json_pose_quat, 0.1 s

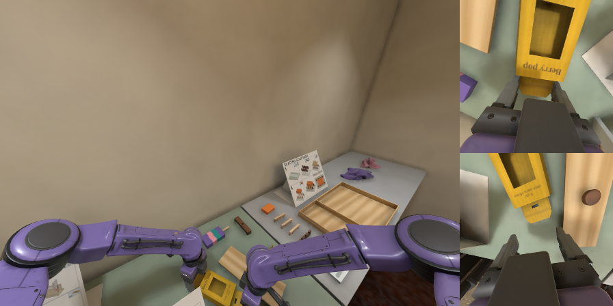R 408 -53 940, 1 10 -100, 87 -49 -4, 80. L 495 145 900, 1 -3 -100, -93 36 -1, 65. Base. Camera 143 4 1586, 92 3 -39, 4 -100 0
{"right": {"position": [0.408, -0.053, 0.940], "rotation": [0.042, -0.864, -0.502, -0.028], "gripper": 0.080}, "left": {"position": [0.495, 0.145, 0.900], "rotation": [0.005, 0.566, -0.824, 0.012], "gripper": 0.065}, "base": [0.000, 0.000, 0.000]}

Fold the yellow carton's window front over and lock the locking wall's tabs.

{"right": {"position": [0.407, -0.044, 0.910], "rotation": [0.017, -0.831, -0.555, -0.023]}, "left": {"position": [0.489, 0.151, 0.878], "rotation": [0.001, 0.556, -0.831, -0.001], "gripper": 0.060}}
